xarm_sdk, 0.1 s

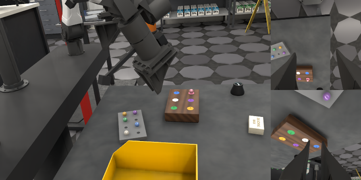R 408 -76 68, 40 26 -88, -57 82 -1, 22. L 269 44 167, 6 -4 -100, 5 100 -3, 75. Camera 452 -651 363, -15 88 -45, 99 11 -10
right.set_servo_cartesian([407.6, -75.8, 68.3, -179.2, 28.3, -144.8])
right.set_gripper_position(249)
left.set_servo_cartesian([269.4, 43.7, 167.0, -178.0, 3.8, 177.4])
left.set_gripper_position(850)

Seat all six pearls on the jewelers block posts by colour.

right.set_servo_cartesian([379.7, -90.6, 67.4, -179.4, 29.7, -145.0])
right.set_gripper_position(245)
